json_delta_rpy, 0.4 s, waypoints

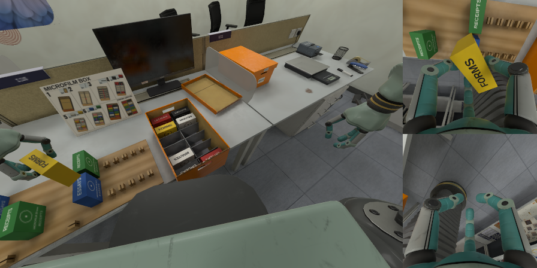R 291 -544 230, -2 1 -100, -86 -50 1, 28, tips 0 -22 147, 19 11 147, -19 11 147. L 342 426 264, 1 1 -100, 83 -55 0, 43, tips 0 39 147, 20 -15 144, -19 -16 145. Base. Head -10 52. Camera 97 -13 625, 60 -11 -79, -17 -98 0

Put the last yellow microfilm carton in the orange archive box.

{"right": {"position": {"x": -0.1, "y": -0.2, "z": -0.1}, "rotation": {"roll": 0.1, "pitch": 0.0, "yaw": 0.0}, "thumb": {"thumb_x": 0.0, "thumb_y": 0.6, "thumb_z": 0.0}, "index": {"index_x": 0.1, "index_y": 0.1, "index_z": 0.0}, "middle": {"middle_x": -0.3, "middle_y": 0.2, "middle_z": 0.1}}, "left": {"position": {"x": 36.0, "y": -122.6, "z": 5.5}, "rotation": {"roll": -0.4, "pitch": -0.3, "yaw": 13.6}, "grip": 0.19, "thumb": {"thumb_x": 0.0, "thumb_y": -16.4, "thumb_z": -4.4}, "index": {"index_x": -4.5, "index_y": 9.4, "index_z": -3.0}, "middle": {"middle_x": 6.4, "middle_y": 12.7, "middle_z": -4.2}}}
